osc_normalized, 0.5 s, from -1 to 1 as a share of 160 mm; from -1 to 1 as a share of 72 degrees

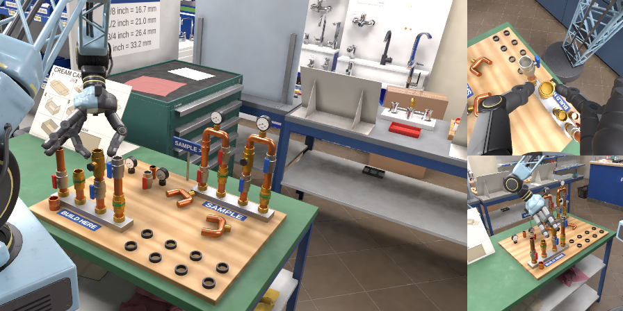R 460 387 229, -27 -59 -76, -92 40 1, 40, tips 0 -32 175, 30 125 157, 0 31 178, -30 123 158. Base. Camera -1 -558 718, 65 63 -42, 72 -69 9

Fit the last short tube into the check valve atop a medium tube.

[0.295, 0.181, 0.042, 0.070, -0.028, -0.010, 0.54, 0.000, 0.018, -0.003, 0.000, -0.005, -0.002, 0.000, -0.028, -0.006, 0.000, -0.008, 0.006, 0.000, 0.000, 0.000]
